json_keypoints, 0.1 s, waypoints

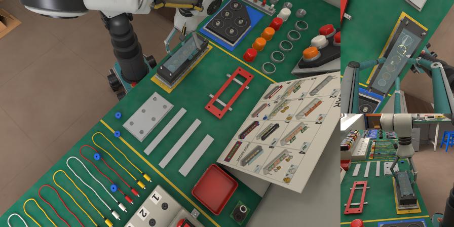R 323 157 852, -6 -2 -100, -94 -34 6, 69, tips 0 -44 199, 33 20 199, -33 20 199. Base. Camera 756 -139 1483, -31 17 -93, 50 87 -1
{"arm": {"points": [330.1, 159.7, 971.9, 365.1, 172.1, 849.4, 281.7, 142.2, 854.7], "thumb": [0.0, -44.5, 199.3], "index": [33.5, 19.9, 199.1], "middle": [-33.5, 20.0, 198.8]}, "base": [0.0, 0.0, 0.000]}

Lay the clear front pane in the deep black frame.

{"arm": {"points": [329.0, 158.7, 970.8, 366.6, 172.8, 848.7, 280.4, 141.8, 853.1], "thumb": [0.0, -45.7, 199.4], "index": [34.5, 20.4, 199.1], "middle": [-34.6, 20.4, 198.9]}}
